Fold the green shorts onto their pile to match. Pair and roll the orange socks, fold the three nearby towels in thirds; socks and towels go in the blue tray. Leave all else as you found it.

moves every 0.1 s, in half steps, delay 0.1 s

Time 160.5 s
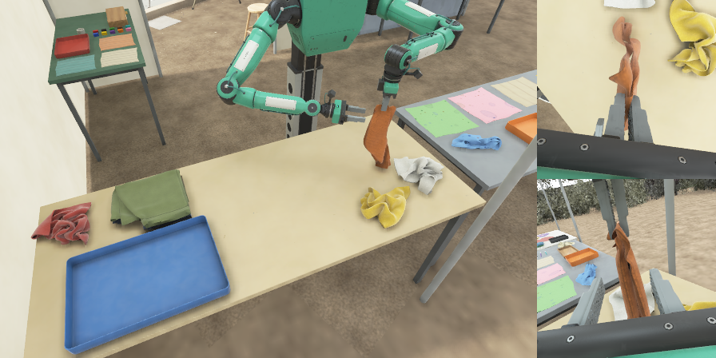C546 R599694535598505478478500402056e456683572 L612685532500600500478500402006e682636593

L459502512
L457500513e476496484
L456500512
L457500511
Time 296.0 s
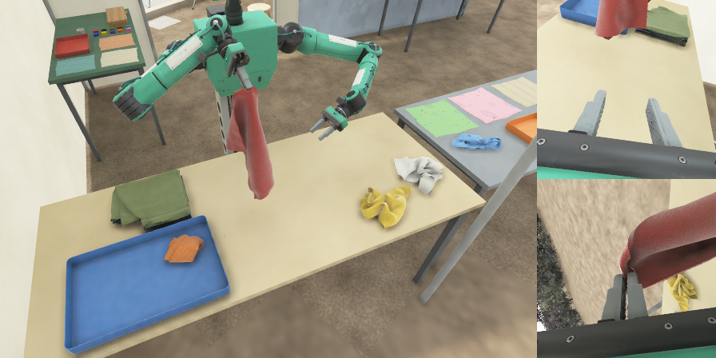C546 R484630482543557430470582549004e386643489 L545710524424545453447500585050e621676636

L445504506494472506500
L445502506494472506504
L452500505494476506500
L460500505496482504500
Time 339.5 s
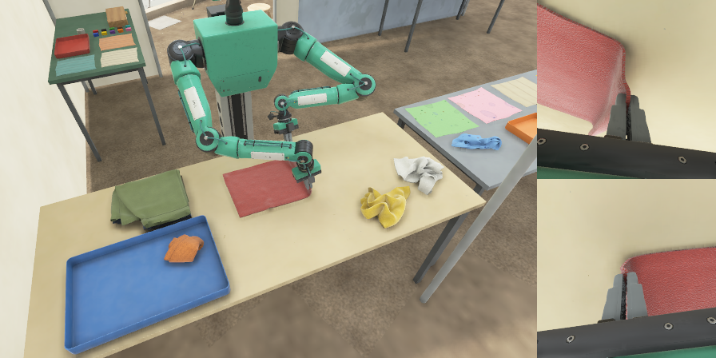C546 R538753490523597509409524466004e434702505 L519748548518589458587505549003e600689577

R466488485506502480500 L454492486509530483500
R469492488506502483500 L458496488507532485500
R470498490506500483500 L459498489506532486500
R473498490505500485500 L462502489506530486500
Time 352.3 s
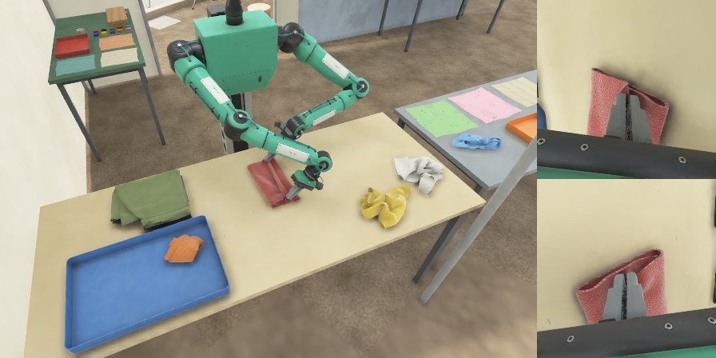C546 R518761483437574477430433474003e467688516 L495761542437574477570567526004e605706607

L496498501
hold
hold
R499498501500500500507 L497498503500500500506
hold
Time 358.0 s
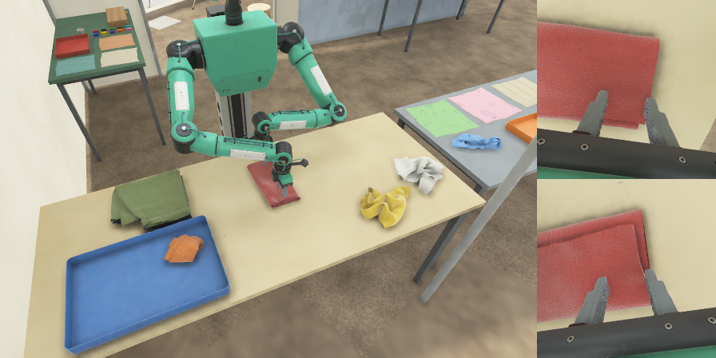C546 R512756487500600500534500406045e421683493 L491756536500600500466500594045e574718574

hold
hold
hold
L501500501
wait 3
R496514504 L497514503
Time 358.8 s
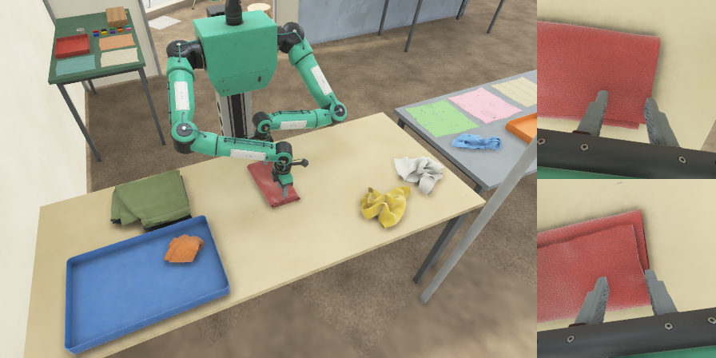C546 R512756487500600500534500406045e421683493 L492756536500600500466500594045e574718574

R496532507 L494532503
R496540507 L494538503
R499534504 L497536503
R497528503 L499530501
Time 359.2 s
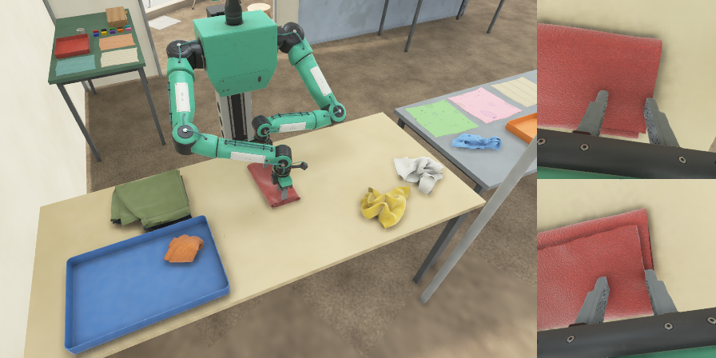C546 R511762487500600500534500406045e421687494 L491762536500600500466500594045e573720576

R497522503 L499524501
R499514501 L499516501
R499512501 L500512503
R499512501 L500512500
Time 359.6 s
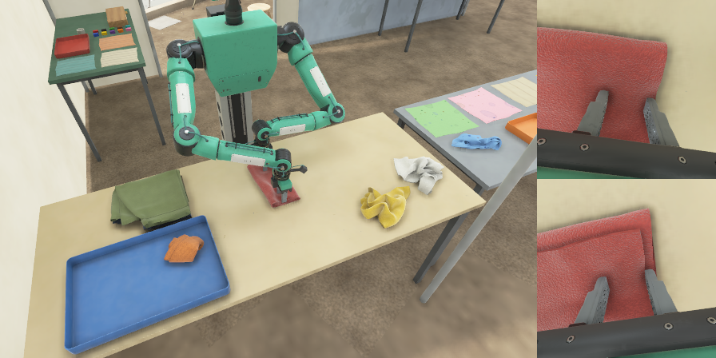C546 R511766487500600500534500406045e421689495 L491766536500600499466501594044e573721577

R497512503500498500490 L500512500503500500490
R497512506500498500490 L501510499501500501490
R497512506500500500490 L501510499501500501490
R496512504 L501510499503500500494
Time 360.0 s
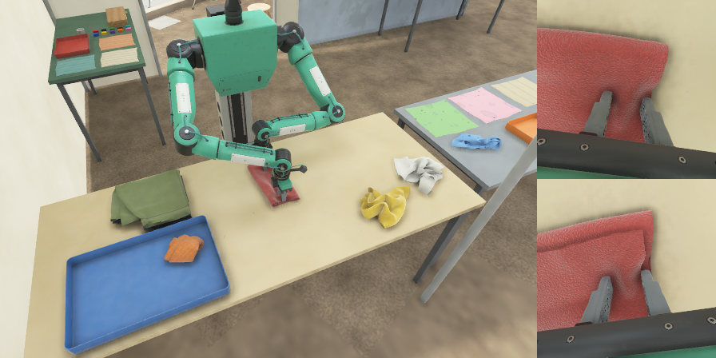C546 R511766488500600500535500406033e421689495 L491766535500600499466501594034e573720577

R494510506500500500490 L501510499501500499490
R494512508 L503510497
R494512508500500500490 L501512499501500501490
R493510510 L503512497
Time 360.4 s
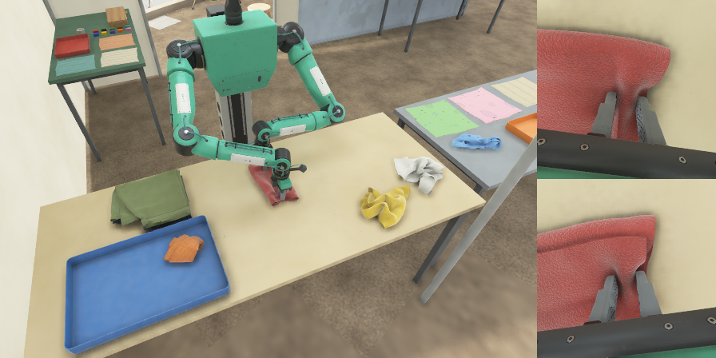C546 R511766489500600500535500406016e420689495 L492766534500600499465501594019e573720577

R494512508500500500492 L503512497503500500491
R494512508501500501493 L503512494501500499491
R496512507 L503512494500500500493
R494512508 L503512494500500500493
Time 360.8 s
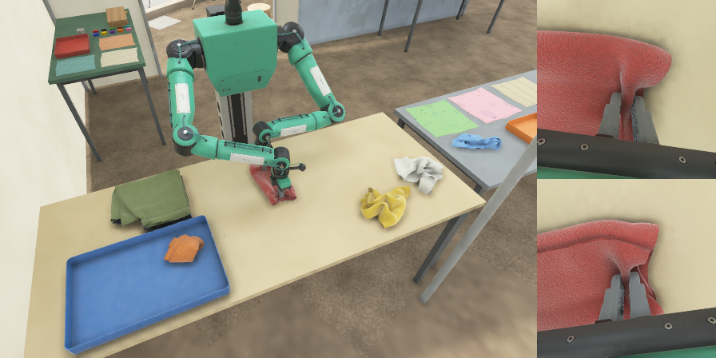C546 R511766490500600500535500406009e420689495 L492766533500600500466500594013e573720576

L504512496500500500493
R494512508 L504512496499500499493
L503512497499500499494
L503512497
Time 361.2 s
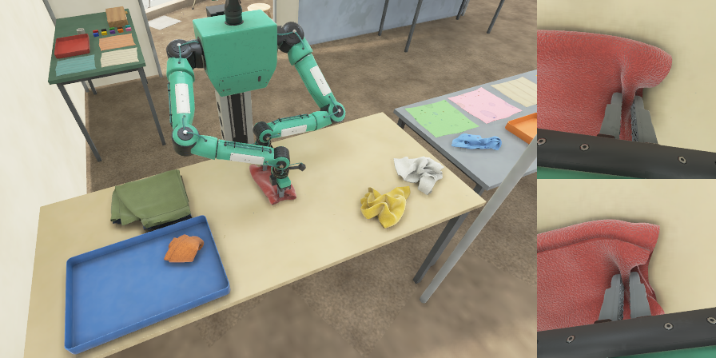C546 R510766491500600500535499406009e420689495 L492766533500600501466499594013e573720576

hold
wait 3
R497504506 L503504497
R496494504 L501496499496498499500
R497482503e497486494 L503482500494500497500
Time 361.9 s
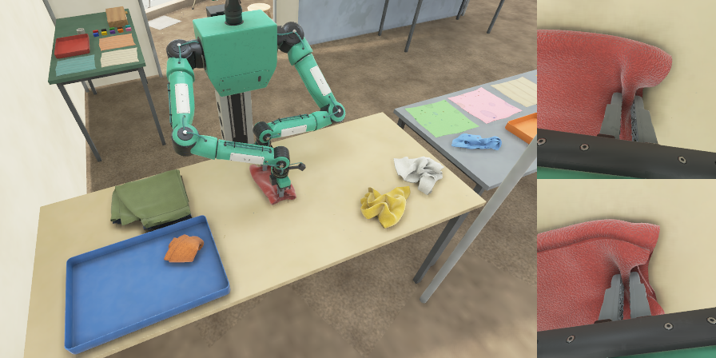C546 R510765491500600500535500406008e419689495 L492766532500600500466500594012e573720576

R497468503e500480492 L501468501493500496500
R499458501e497478491 L499458501493500496500
R499456501 L497456500494500497500
R494452497 L496452499494500497500
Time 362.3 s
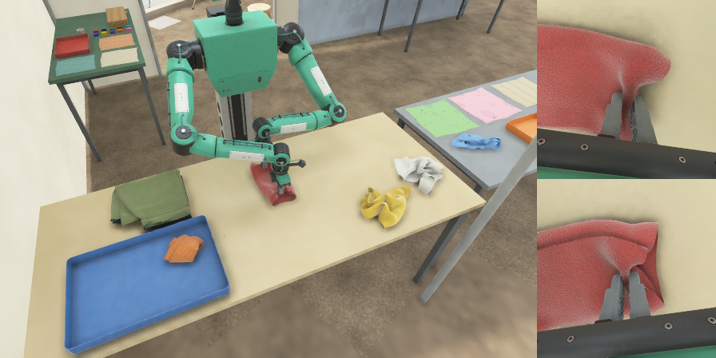C546 R510758491500600500535500406008e418685493 L492758532502600495466505594012e574718574

R492450494 L493448496494500497500e505468468
R486446491 L489444491494500500500e509444449
R483440488 L486442488496500499500e510430441
R479440487 L485440490494500497500e507422438
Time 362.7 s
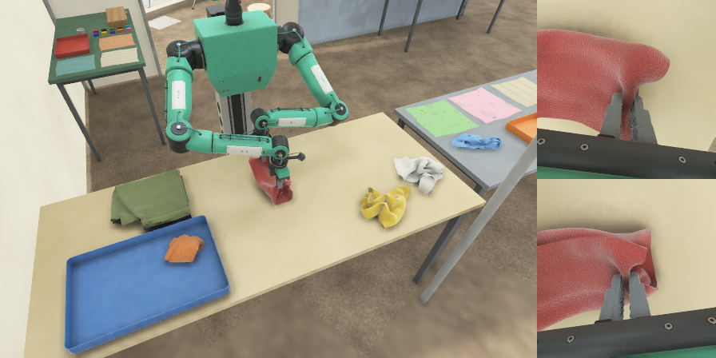C546 R507746489500600500535500406008e415679490 L490746530503600491466509593012e575707564

R480440488 L485442490494500497500e500430448
R482448490 L486448491496500499500e497442459
R483456491 L487456493e496446465
R486468494 L492468494497500500500e499462476
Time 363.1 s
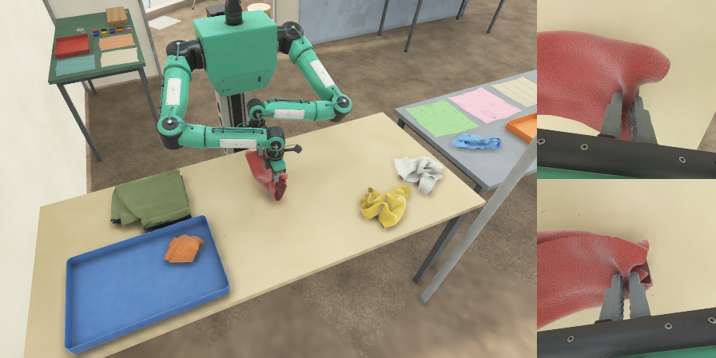C546 R503735486500600500535500406008e410673489 L487735528504599488466513593012e574694554

R493476496 L494478494
R497488500 L497490500499500499500
R499496501 L499496501
hold
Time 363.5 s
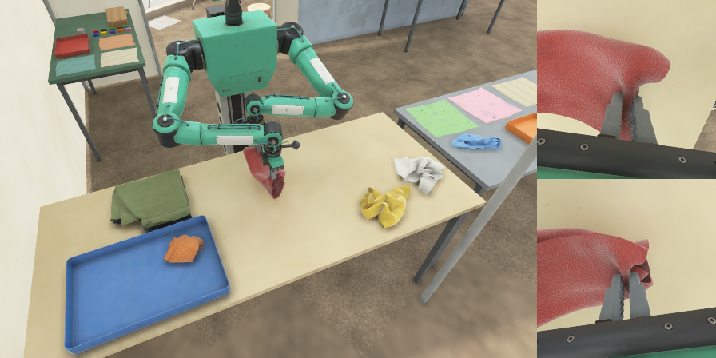C546 R502732486500600500535500406008e409671488 L486732527505599488466513593012e573691552

hold
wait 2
R500500503
R503500503
hold
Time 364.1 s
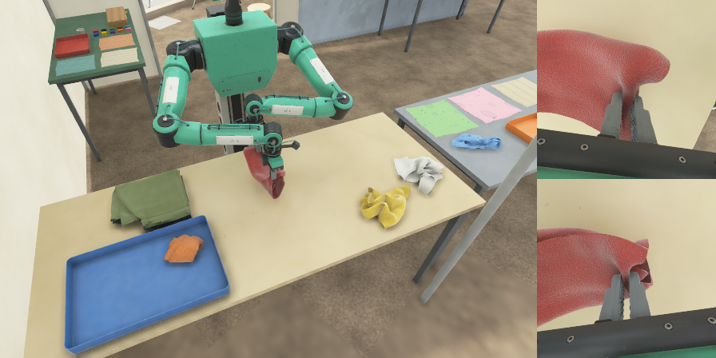C546 R502732486500600500535500406008e409672488 L486732527505599488466513593012e573691552

hold
hold
hold
R489494488499500499500 L490494487
R479490473 L481490471
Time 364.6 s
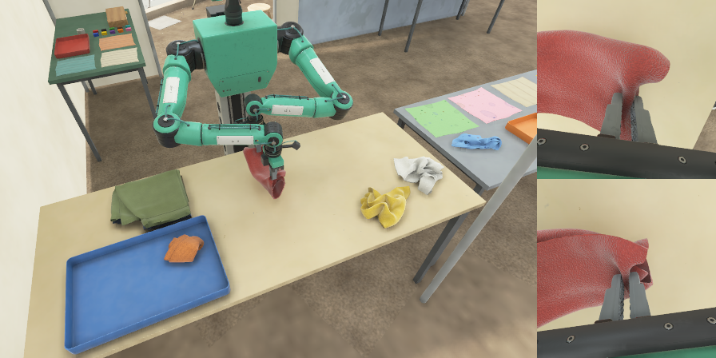C546 R501732484500600500535500406008e408671488 L485731525505599488466513593012e572691551

R471486458497502500500 L471486458497500500500
R466482450497500500500 L464482451
R461480443496500499500 L461480446
R457478438 L457478438
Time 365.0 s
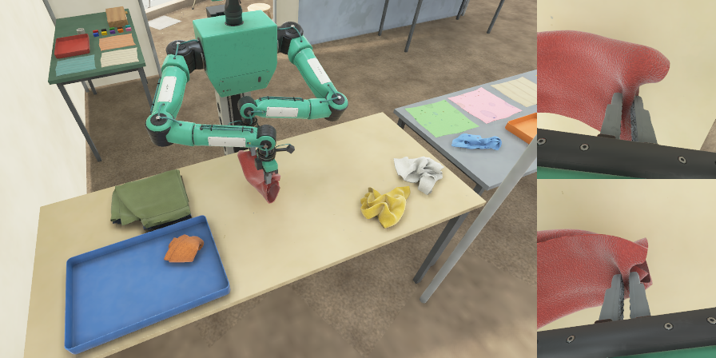C546 R493728472501600498534498406008e402669488 L477728514505599487466514593012e564688546

R455476435496500499500e468480498 L456478434
R453476431496500499500e466480499 L455476430
R453476431496500499500e472482499 L453476431
R455476430496500499500 L453476431
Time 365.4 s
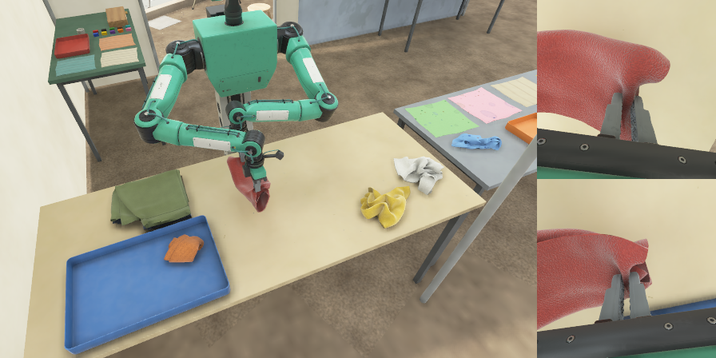C546 R484724459502600496534495406008e394665488 L468724500505599487466513593012e552683539

R455476433496500499500 L456478434
R457478438496500499500 L459478437
R463478444 L461478443
R467480448497500500500 L466480447
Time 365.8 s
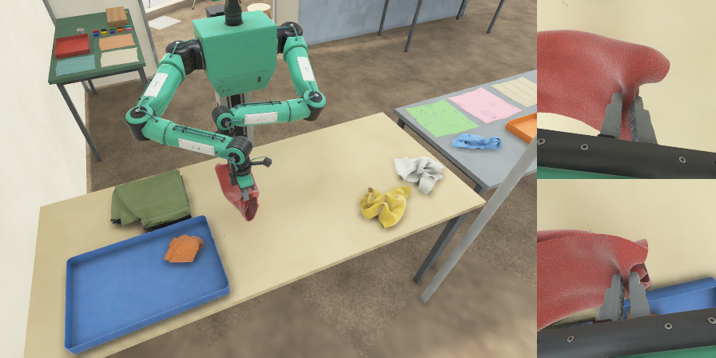C546 R474720445503600494534493406008e388662489 L458720486505599488466513593012e538678534

R473484457497500500500 L473484457
R479486467497500500500 L479488467
R489490483497500500500 L489490483
hold
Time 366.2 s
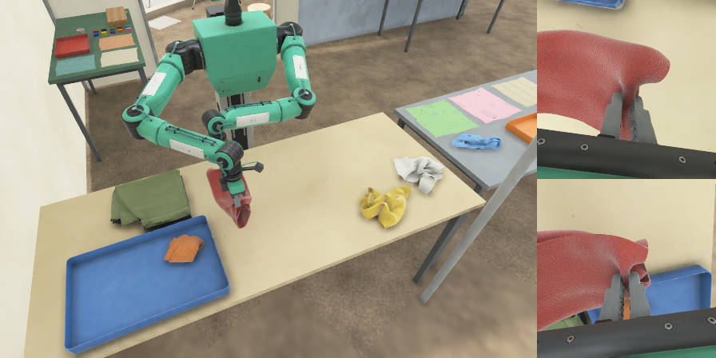C546 R469717437503600492534492406008e387661489 L453717479505599487466514593012e530675532

hold
hold
hold
hold
B500499500
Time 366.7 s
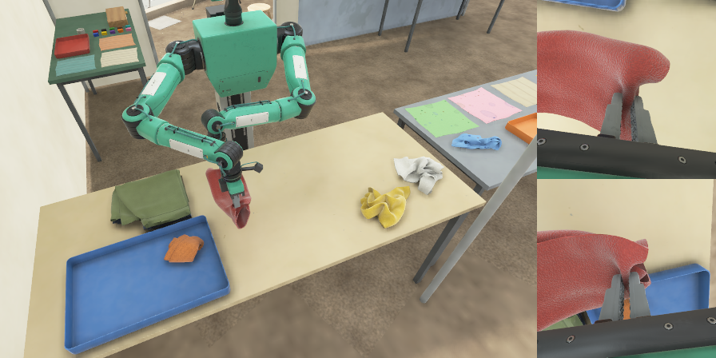C546 R469717437503600492534492406008e387661489 L453717479505599487466514593012e531675532

B502494500
B504486500
B506478500
B507470500
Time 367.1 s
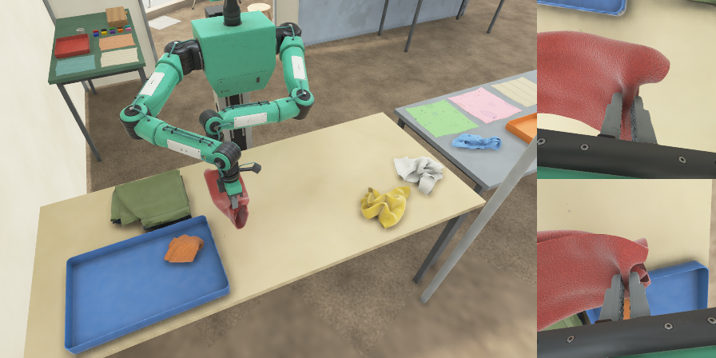C546 R465717434503600492534491407008e382661486 L449717476504599487466514593012e526675529

B509463500
B511456500
B513450500
B514446500
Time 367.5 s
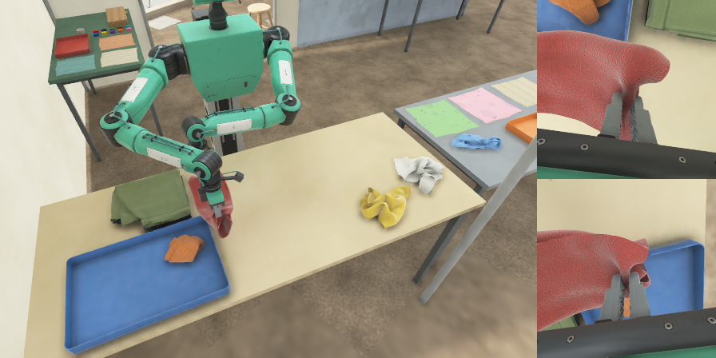C546 R446717422503600492534492406008e366661475 L431717463505599487466514593012e510675518

B515441499
B516437499
B516435500
B516433500
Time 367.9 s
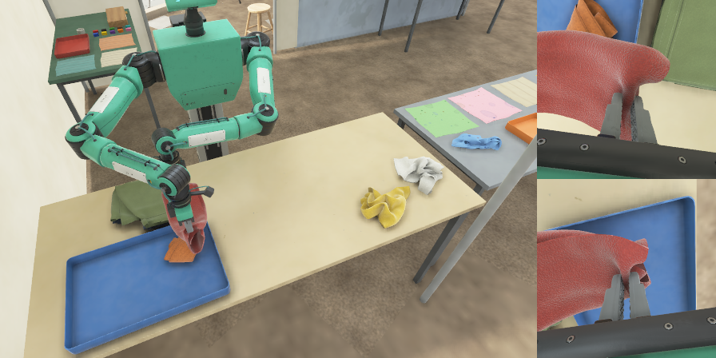C546 R426717408503600492534492406008e343661459 L410717449505599487466514593012e487675503

B517431499
B517432499
B518432499
L503498503 B517433500
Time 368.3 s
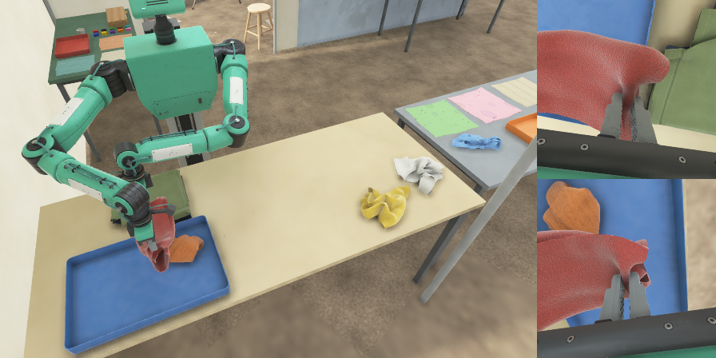C546 R400717390503600492534492406008e318661442 L384717432505599487466514593012e462675485

B516436500
B515439500
B515443499
B513449499
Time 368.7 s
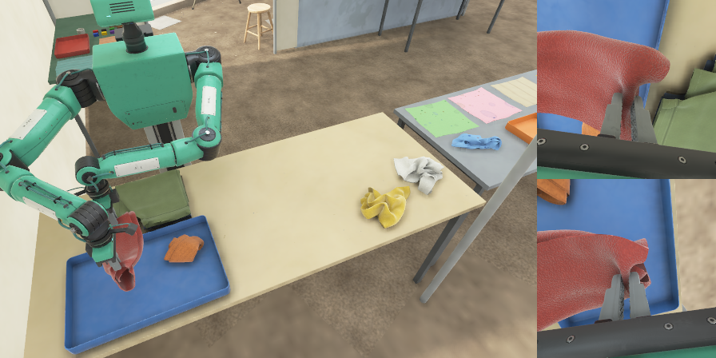C546 R374717373503600492534492406008e295661427 L359717415505599487466514593012e439675470

B511456500
B510462500
B508468500
B506475500
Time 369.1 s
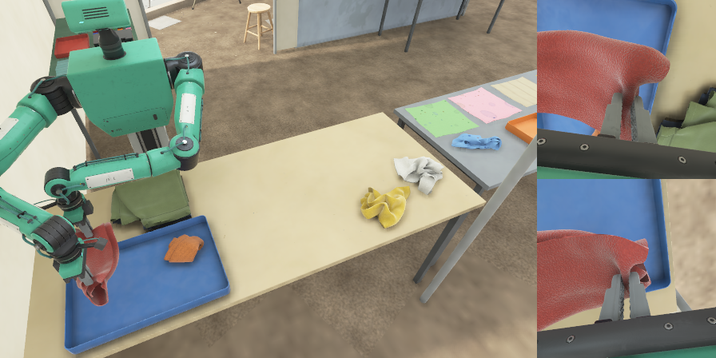C546 R361717364503600492534492406008e280661417 L346717406505599487466514593012e425675460

B504483500
B502491499
hold
hold
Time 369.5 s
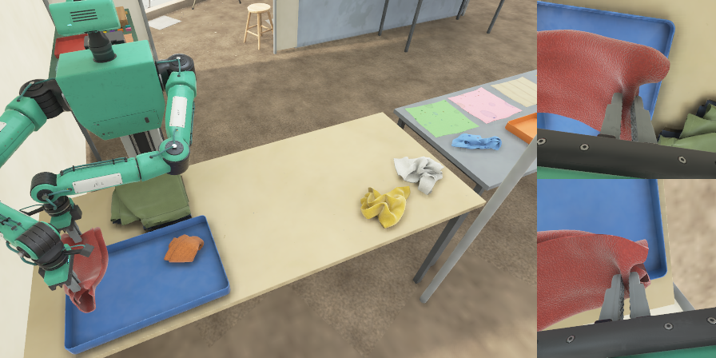C546 R358717362503600492534492406008e276661414 L342717404505599487466514593012e420675457

hold
hold
hold
hold
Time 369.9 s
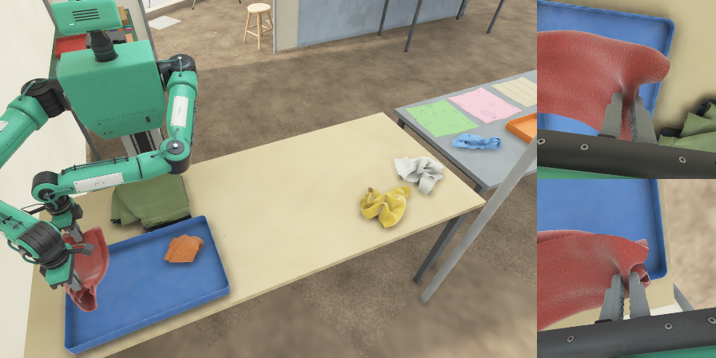C546 R358717362503600492534492406008e276661414 L342717404505599487466514593012e420675457

hold
hold
R500508500 L500510500
R496522493 L496526493500500500500
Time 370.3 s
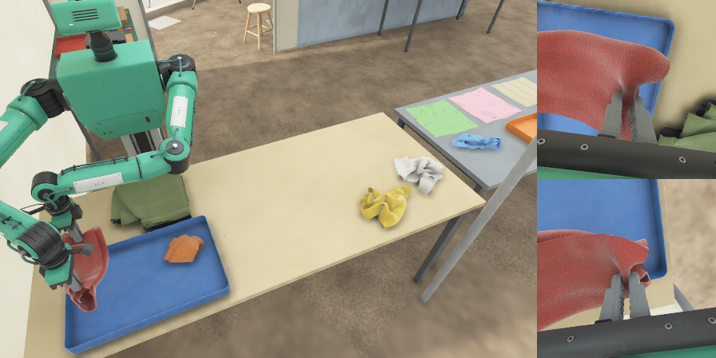C546 R358718362503600492534491406008e276662414 L342718404505599487466514593012e420675457

R495542486501500501500 L493548487
R495554483 L492562483501500501500
R495562483501498501500 L492572483
R495562483501498501500 L493570484501500501500
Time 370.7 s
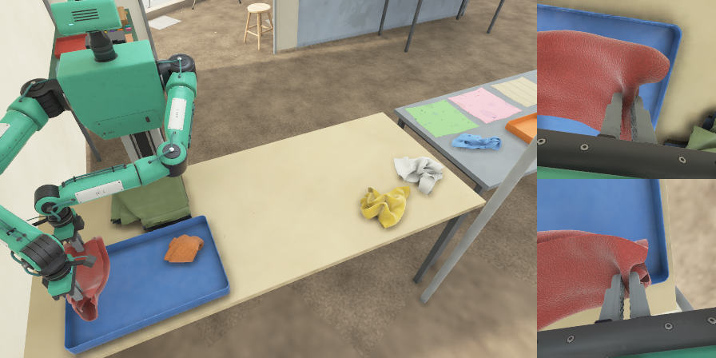C546 R356731358502600494535493406008e278667415 L340733399504599489466512593012e415680459

R496558490503500500500 L496562490501500501500
R499548496 L499552496501500501500
R500542500501500501500 L501544499501500501500
R501538501e520514500 L501538501504500501500
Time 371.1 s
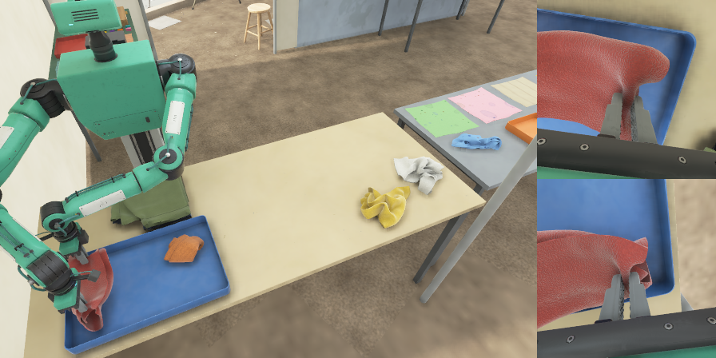C546 R356742356501600496535496406008e281673415 L340745398503600491466510593012e412686460

R503538503501500501500 L501536501
R501538501 L501536501504500501500
R500538503501500501500 L500536503504500501500
R500536503 L500532503503500503500
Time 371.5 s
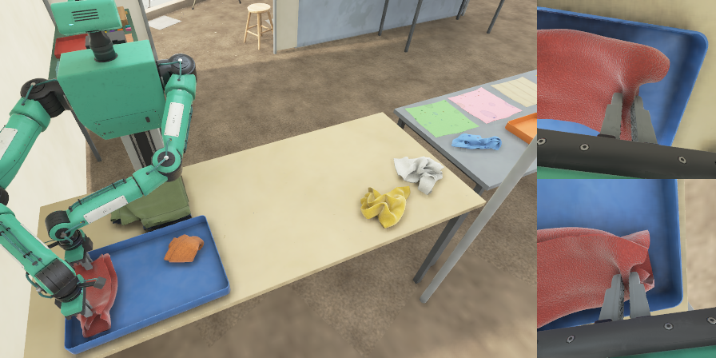C546 R356751356501600497535497406008e284676416 L340753398502600494466506594012e409689462

R501534504503500500500 L501532504504500501500
R500532503 L501530504506500503500
R500528503501500501500 L500524503506500503500
R500526503 L501522504e484502501
